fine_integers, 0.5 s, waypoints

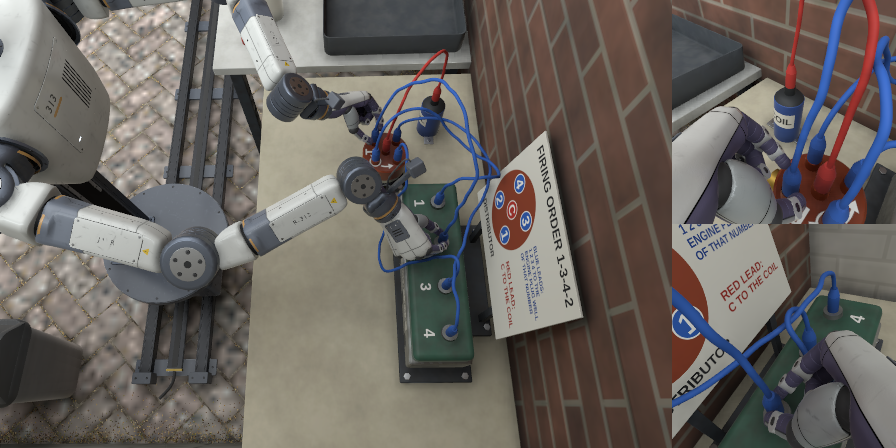R 841 -242 162, 66 19 -73, 21 -97 -7, 4, tips 15 33 125, 17 58 127, 7 45 63, -10 42 56, -22 41 51. L 718 13 148, 51 -35 -79, -57 -82 0, 14, tips 15 -26 124, 15 -67 125, 7 -43 74, -10 -40 66, -21 -39 60. Base. Camera 666 -543 1031, -3 36 -93, 100 0 -3
84069,-24164,16240,-27834,-2622,-10861,367,1522,3262,12478,1696,5781,12653,663,4476,6267,-991,4205,5632,-2162,4144,5125,71848,1325,14794,26725,-8351,9224,1410,1466,-2603,12406,1513,-6724,12508,663,-4302,7439,-954,-3997,6602,-2106,-3891,5968,0,0,0

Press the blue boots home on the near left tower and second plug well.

84180,-24065,16416,-27858,-2632,-10701,1238,1549,2622,12468,1526,6749,12522,569,4322,7407,-983,4045,6516,-2057,3885,5868,71963,1329,14730,26792,-8304,9302,1421,1482,-2556,12419,1497,-6687,12504,658,-4314,7462,-958,-3987,6599,-2177,-3994,5897,-6,72,2
